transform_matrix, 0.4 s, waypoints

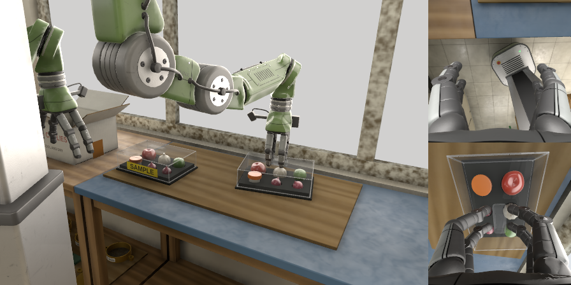R 450 -502 85, 1 0 -100, 96 -27 1, 28, tips 18 -23 145, 18 22 146, -18 22 146, -18 -22 146. L 314 47 159, 1 -5 -100, -50 -86 3, 126, tips 18 74 147, 18 -74 147, -18 -74 147, -18 74 147. Base. Camera -479 -357 455, 94 4 -33, 4 -100 2
right matrix: 0.266 0.964 0.005 0.450 0.964 -0.266 -0.002 -0.502 -0.001 0.006 -1.000 0.085; gripper: 0.028; thumb: 0.018 -0.023 0.145; index: 0.018 0.022 0.146; middle: -0.018 0.022 0.146; ring: -0.018 -0.022 0.146
left matrix: 0.864 -0.503 0.012 0.314 -0.502 -0.864 -0.046 0.047 0.033 0.034 -0.999 0.159; gripper: 0.126; thumb: 0.018 0.074 0.147; index: 0.018 -0.074 0.147; middle: -0.018 -0.074 0.147; ring: -0.018 0.074 0.147
base: 0.000 0.000 0.000

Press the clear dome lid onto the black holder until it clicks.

right matrix: 0.267 0.963 0.025 0.444 0.964 -0.267 -0.010 -0.497 -0.003 0.027 -1.000 0.135; gripper: 0.042; thumb: 0.018 -0.031 0.147; index: 0.018 0.031 0.146; middle: -0.018 0.032 0.147; ring: -0.018 -0.031 0.147
left matrix: 0.864 -0.503 0.010 0.314 -0.502 -0.864 -0.045 0.046 0.032 0.034 -0.999 0.159
